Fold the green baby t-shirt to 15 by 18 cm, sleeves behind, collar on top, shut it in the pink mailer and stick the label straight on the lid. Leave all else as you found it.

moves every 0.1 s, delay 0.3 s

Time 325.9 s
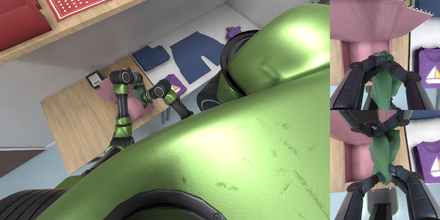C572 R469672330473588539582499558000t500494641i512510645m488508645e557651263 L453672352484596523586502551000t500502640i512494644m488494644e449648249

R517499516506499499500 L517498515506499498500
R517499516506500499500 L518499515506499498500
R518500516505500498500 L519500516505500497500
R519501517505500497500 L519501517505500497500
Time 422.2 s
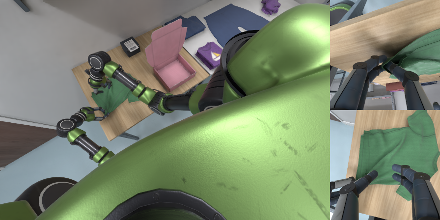C572 R404657338479597515558501581031t500476646i512524647m488524646e496638305 L401682303547584527471486595000t500505646i512496647m488498647e446653219

R500500500
hold
hold
R501499499
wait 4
R501500500e501495500 Le500495500
Re502492499 Le501490500
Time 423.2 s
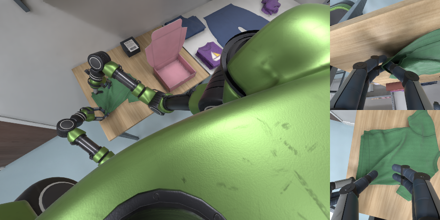C572 R404658338479597515558501581031t500476646i512524647m488524646e495638305 L401682303547584527471486595000t500505646i512496647m488498647e446653219

Re504489498 L501500499e501486499
Re504488498 L501501499e501485499
Re505486497 Le501482499
Re505483497 Le501480499
Re505481497 Le501478499
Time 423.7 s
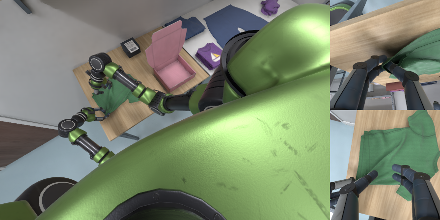C572 R404663339479597514558501582031t500476646i512524647m488524646e497640306 L401687304547584527471486595000t500505646i512496647m488498647e448656220

Re505480497 Le501476500
Re505479497 Le500475500
Re505478497 Le500475500
Re504478498 Le499475501
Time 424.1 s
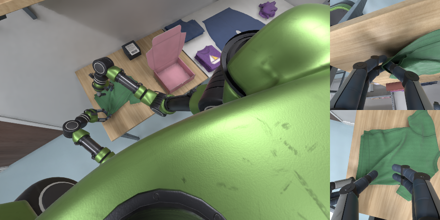C572 R403667333479597515559501581031t500476646i512524647m488524646e497639298 L400692298547584526472486595000t500505646i512496647m488498647e446653213

Re504478498 Le499475501
Re503477498 Le498475502
Re503477498 Le497475502
Re503477499 Le497475502
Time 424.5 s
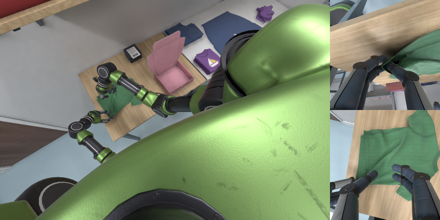C572 R405673341479597514558501581031t500476646i512524647m488524646e500638305 L401698306547584527471486595000t500505646i512496647m488498647e448650221

Re502477499 Le497475503
Re502477499 Le496476503
Re501480500 Le496479503
Re500484500 L501498500e497483503
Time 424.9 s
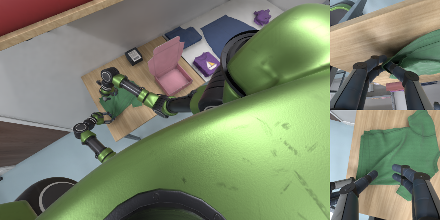C571 R403684340479597515559501581031t500476646i512524647m488524646e500640303 L400708305548584526472486595000t500505646i512496647m488498647e445652220

Re500488500 Le497487502
R501498500
Re500494500 Le498494501
hold
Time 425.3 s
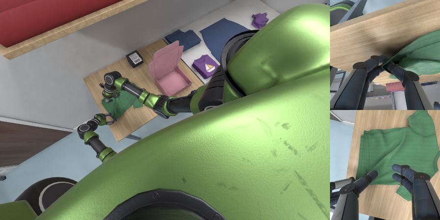C572 R404693332479597515559501581031t500476646i512524647m488524646e501642295 L400718297548584526472486595000t500505646i512496647m488498647e445654213

hold
L501499499
R501498499
hold
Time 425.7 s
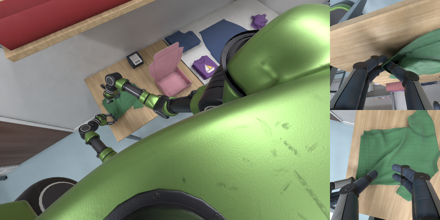C572 R404695337479597515559501581031t500476646i512524647m488524646e501642299 L400720302547584526472486595000t500505646i512496647m488498647e444653218

hold
R505500499501497499500
R509501498501495499500
R514503497501493498500
R518504495500491497500
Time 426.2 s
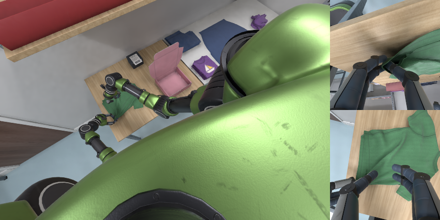C572 R404695336479597515559501581031t500476646i512524647m488524646e501642299 L400720302547584526472486595000t500505646i512496647m488498647e444653218

R523506494500487495500
R527507493501485494500
R529508492501483493500
R530508492501483493500
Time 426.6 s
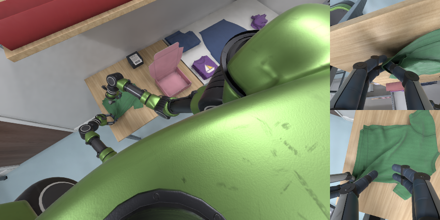C572 R408696336480597514552498585031t500476646i512524647m488524646e503643299 L400720302547584526472486595000t500505646i512496647m488498647e445653218

R530508492501483493500
R530508492501484494500
R530508492501484494500
R530508492501483493500
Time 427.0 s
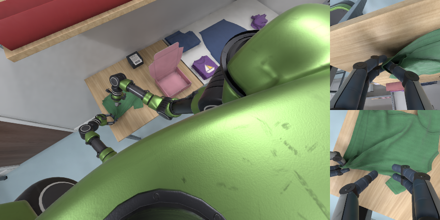C572 R417699333485598512534494594031t500476646i512524647m488524646e506645298 L400720302547584526472486595000t500505646i512496647m488498647e444653218

R530508492500483493500
R529508492500484493500
R527508493500486494500
R523506494501487495500
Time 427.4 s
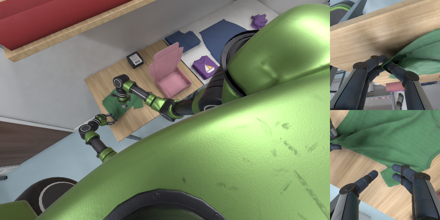C572 R427702331489599511516491598031t500476646i512524647m488524646e510646296 L400720302547584526472486595000t500505646i512496647m488498647e444653218

R517504495501490496500
R513504496501493497500
hold
R504501499500498499500
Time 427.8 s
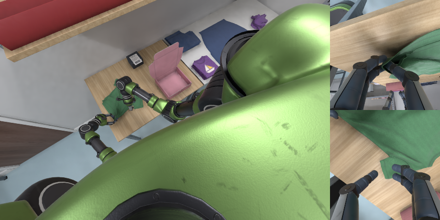C572 R437705328495599509494490599031t500476646i512524647m488524646e513648294 L400720302547584526472486595000t500505646i512496647m488498647e444653218

hold
hold
hold
R503501499
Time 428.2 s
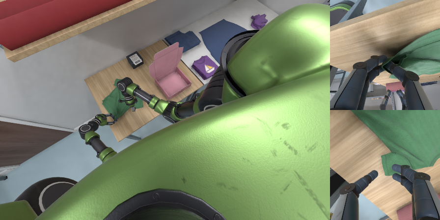C572 R440706327497599510488490599031t500476646i512524647m488524646e514648293 L400720302547584526472486595000t500505646i512496647m488498647e444653218

R505503499500499500500
R508507499499498500500
R510510498499497500500
R513513498498497499500
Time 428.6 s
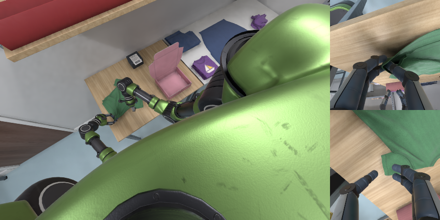C572 R441707327497599510487490599031t500476646i512524647m488524646e514648293 L400720302547584526472486595000t500505646i512496647m488498647e444653218

R514515498498496499500
R513516498498496499500
R510518498498495499500
R507519499498496499500
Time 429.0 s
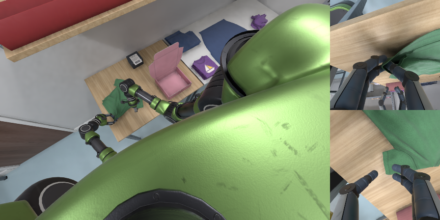C572 R444711327498600508484492598031t500476646i512524647m488524646e515649293 L400720302547584526472486595000t500505646i512496647m488498647e444653218

R505518500499496499500
R503517500499498500500
R502515499
R501512499
